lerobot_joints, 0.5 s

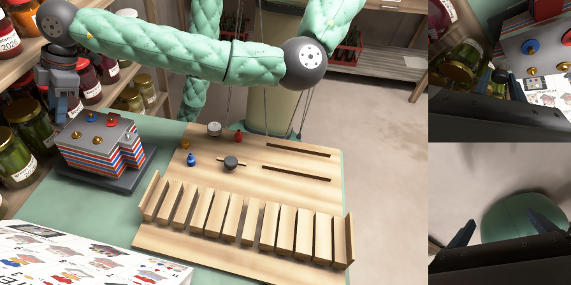R joints 23 -4 126 28 105 47 9, 267 -297 198, -36 34 -87, -87 -46 18, 110. L joints 57 -8 -68 75 34 -85 41, 789 -374 995, 36 -21 -91, 49 87 0, 37. Torso joints 817. Base. Camera 1115 157 1441, -62 -25 -74, -37 93 -1
{"right_j1.pos": 23.1, "right_j2.pos": -3.9, "right_j3.pos": 125.6, "right_j4.pos": 27.9, "right_j5.pos": 105.1, "right_j6.pos": 47.4, "right_j7.pos": 8.5, "right_grip.pos": 100, "left_j1.pos": 57.3, "left_j2.pos": -8.4, "left_j3.pos": -67.6, "left_j4.pos": 75.1, "left_j5.pos": 33.7, "left_j6.pos": -85.1, "left_j7.pos": 40.9, "left_grip.pos": 34, "t1.pos": 816.7, "forward.pos": 0.0, "left.pos": 0.0, "turn_left.pos": 0.0}

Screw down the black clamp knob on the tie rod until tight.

{"right_j1.pos": 23.1, "right_j2.pos": -3.9, "right_j3.pos": 125.6, "right_j4.pos": 28.0, "right_j5.pos": 105.1, "right_j6.pos": 47.4, "right_j7.pos": 8.4, "right_grip.pos": 100, "left_j1.pos": 61.6, "left_j2.pos": -5.0, "left_j3.pos": -69.4, "left_j4.pos": 71.5, "left_j5.pos": 58.7, "left_j6.pos": -75.7, "left_j7.pos": -8.4, "left_grip.pos": 27, "t1.pos": 816.2, "forward.pos": 0.0, "left.pos": 0.0, "turn_left.pos": -0.1}
